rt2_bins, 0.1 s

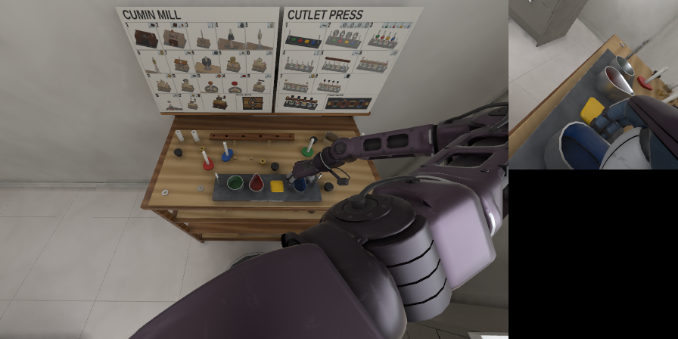R 284 -324 58, -1 0 -100, 51 86 -1, 41, tips 12 12 105, 20 65 105, 5 65 105, -9 35 47, -18 35 43. Base. Head -30 57. Camera 110 -38 609, 47 -27 -84, -50 -87 0

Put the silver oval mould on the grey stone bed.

0 128 128 128 128 128 128 172 128 128 128 128 128 128 128 128 128 128 128 128 128 128 128 128 128 128 128 128
